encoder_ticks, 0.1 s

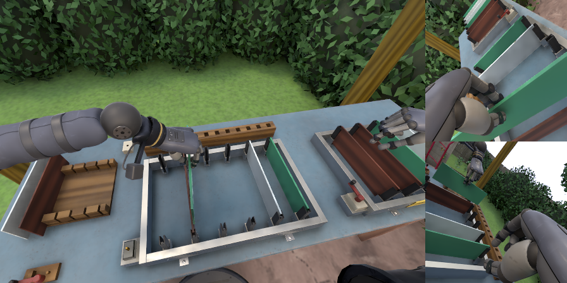R joints -4 62 34 77 124 -103 -76, 385 -499 276, 18 47 -87, 32 81 50, 10, tips 15 29 125, 15 65 125, 6 43 74, -10 41 66, -21 39 60. L joints 81 41 -88 119 83 -49 -13, 429 14 222, 14 -5 -99, -4 100 -6, 0, tips 15 -38 124, 25 -53 126, 5 -54 125, -10 -43 56, -22 -42 51. Torso joints 752. Base. Camera 127 -11 659, 64 -9 -76, -13 -99 0
2001,2756,2432,2921,3463,871,1188,10,15,29,125,15,65,125,6,43,74,-10,41,66,-21,39,60,2974,2518,1046,3404,2994,1493,1904,0,15,-38,124,25,-53,126,5,-54,125,-10,-43,56,-22,-42,51,752,0,0,2048

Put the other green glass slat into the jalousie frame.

2000,2756,2433,2922,3463,871,1189,10,15,29,124,15,64,125,6,43,74,-10,41,66,-21,39,60,2976,2433,1045,3383,2946,1480,1987,0,18,-60,116,21,-42,121,5,-45,121,-11,-44,55,-22,-42,51,752,0,0,2048
